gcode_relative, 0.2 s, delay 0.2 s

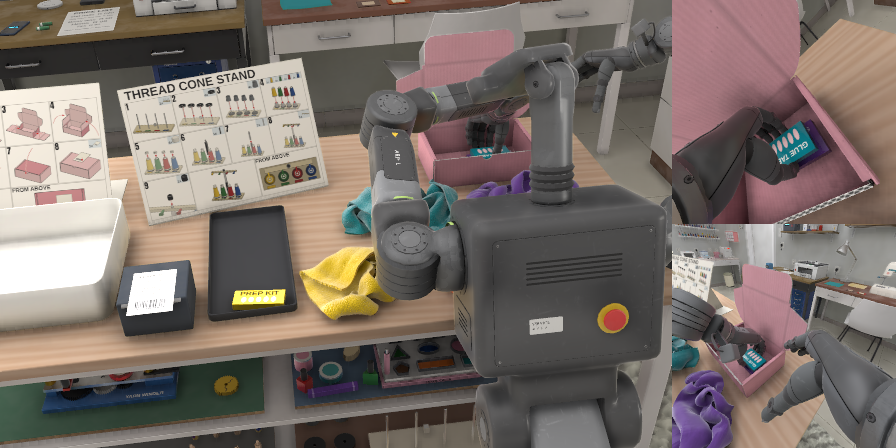R 610 -244 175, -15 56 -81, 89 43 14, 96, tips 15 -12 123, 21 104 125, 4 107 125, -13 107 122, -28 104 102. L 647 -74 34, -1 6 -100, -100 -1 1, 49, tips 15 -17 125, 21 -81 126, 4 -81 126, -13 -81 121, -27 -78 109. Base. Camera -811 390 856, 83 -5 -56, -10 -99 -5

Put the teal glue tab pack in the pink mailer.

T1 G91 G1 X0.3 Y0.0 Z-0.2
T2 G91 G1 X-0.6 Y-0.3 Z-0.2 A0.0 B-0.2 C0.0 S34.9
T2 M100 (thumb) 0.8 9.7 1.3
T2 M100 (index) 0.1 -7.7 0.4
T2 M100 (middle) -0.1 -3.7 0.3
T2 M100 (ring) -0.1 -2.9 0.1
